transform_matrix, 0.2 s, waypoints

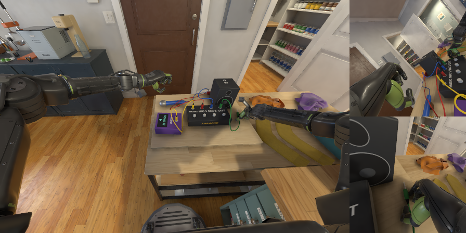R 608 -470 14, 28 24 -93, 66 -75 0, 16, tips 17 25 107, 17 70 107, 6 43 71, -10 40 62, -22 40 57. L 659 -12 239, 35 -51 -79, -37 69 -62, 14, tips 17 -27 106, 17 -68 108, 7 -44 74, -10 -40 66, -21 -39 60. Base. Camera 105 -8 577, 70 -6 -72, -8 -100 0
right matrix: 0.702 0.657 0.277 0.608 0.610 -0.754 0.243 -0.470 0.368 -0.002 -0.930 0.014; gripper: 0.016; thumb: 0.017 0.025 0.107; index: 0.017 0.070 0.107; middle: 0.006 0.043 0.071; ring: -0.010 0.040 0.062; little: -0.022 0.040 0.057
left matrix: -0.858 -0.373 0.354 0.659 -0.511 0.695 -0.506 -0.012 -0.057 -0.615 -0.786 0.239; gripper: 0.014; thumb: 0.017 -0.027 0.106; index: 0.017 -0.068 0.108; middle: 0.007 -0.044 0.074; ring: -0.010 -0.040 0.066; little: -0.021 -0.039 0.060
base: 0.000 0.000 0.000

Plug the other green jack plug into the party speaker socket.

right index: 0.017 0.068 0.107; middle: 0.006 0.043 0.074; ring: -0.010 0.040 0.064; little: -0.022 0.040 0.058
left matrix: -0.858 -0.373 0.354 0.659 -0.511 0.694 -0.506 -0.012 -0.057 -0.615 -0.786 0.239; gripper: 0.015; thumb: 0.017 -0.026 0.106; ring: -0.010 -0.040 0.065; little: -0.022 -0.039 0.059
